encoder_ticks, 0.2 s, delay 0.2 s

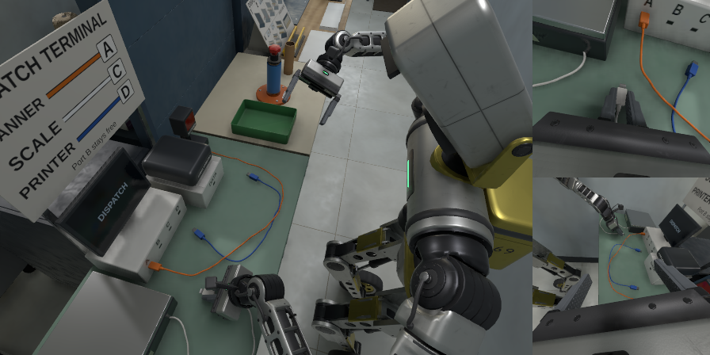R joints 55 92 -47 123 -37 55 -86, 362 -211 266, 22 84 -49, 91 0 42, 110. L joints 28 58 -51 120 18 -64 -119, 480 253 18, 70 1 -71, 1 -100 0, 17. Torso joints 373. Base. Camera 279 437 778, 18 -60 -78, -96 -29 0
2672,3096,1515,3448,1626,2669,1074,110,2363,2706,1470,3415,2257,1320,697,17,373,0,0,2048

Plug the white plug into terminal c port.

2672,3095,1515,3447,1626,2669,1074,110,2451,2675,1486,3446,2330,1217,665,0,373,0,0,2048
